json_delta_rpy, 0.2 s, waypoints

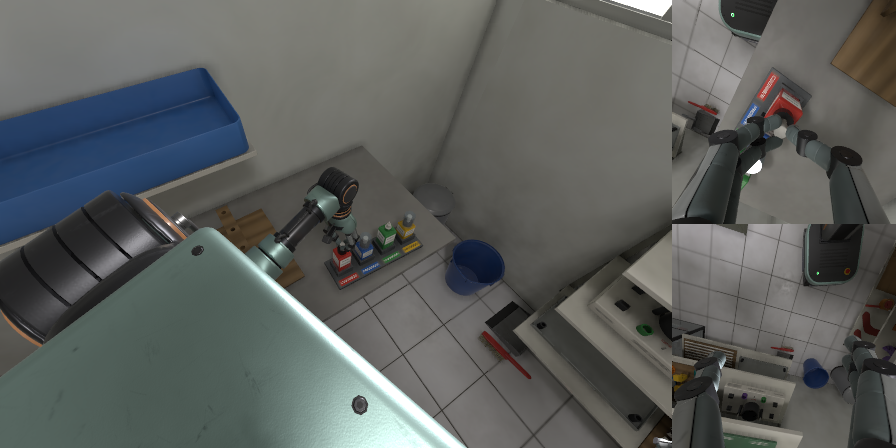R 375 -405 368, 0 0 -100, 0 100 0, 126, tips 0 -75 146, 12 74 147, -12 74 147. L 444 307 168, 2 -5 -100, -18 98 -5, 3, tips 0 10 144, 12 -10 146, -12 -8 145. Base. Head 40 55. Camera 108 45 875, 44 37 -82, 64 -77 0

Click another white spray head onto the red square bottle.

{"right": {"position": {"x": 0.1, "y": 0.6, "z": 0.1}, "rotation": {"roll": 0.0, "pitch": -0.1, "yaw": 0.0}, "index": {"index_x": 0.0, "index_y": -0.1, "index_z": 0.0}, "middle": {"middle_x": 0.0, "middle_y": -0.1, "middle_z": 0.0}}, "left": {"position": {"x": 0.9, "y": -0.2, "z": -1.0}, "rotation": {"roll": -0.4, "pitch": 0.2, "yaw": -0.3}, "grip": 0.00, "thumb": {"thumb_x": 0.0, "thumb_y": -6.5, "thumb_z": -2.5}, "index": {"index_x": 0.0, "index_y": 6.5, "index_z": -2.5}, "middle": {"middle_x": 0.0, "middle_y": 3.5, "middle_z": -1.0}}, "base": {"forward": 0.2, "left": -0.2, "turn_left": 0.0}, "head": {"pan": -0.1, "tilt": 0.0}}
